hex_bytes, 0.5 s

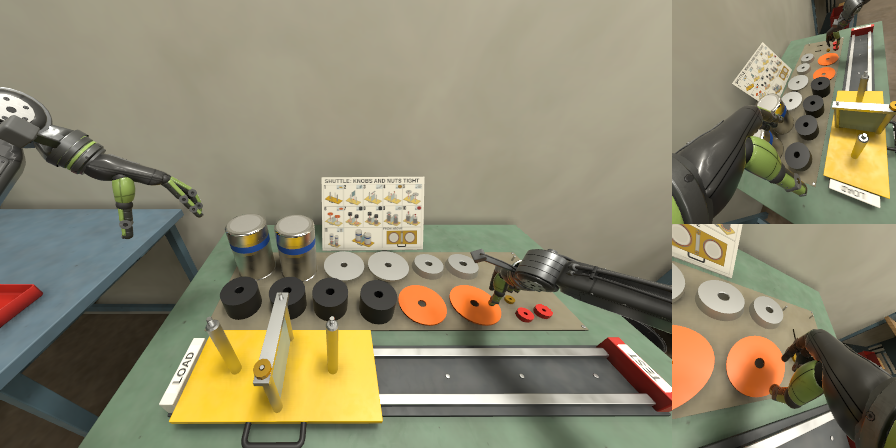R 433 510 402, -1 100 0, 51 0 86, 26, tips 15 18 124, 15 75 125, 6 43 74, -10 41 66, -22 39 59. L -335 243 364, 15 97 -19, -77 0 -64, 96, tips 15 12 123, 21 -106 124, 4 -106 125, -13 -107 122, -28 -104 102. Base. Head 0 34. Camera 617, 0 57 82, 100 0 0

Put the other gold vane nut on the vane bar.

528C1EA05805801BB2BA78008008008008008008008008008008008008008008008027FC7FF800800800000800800800800800800800800800800800800800800800800800800800800
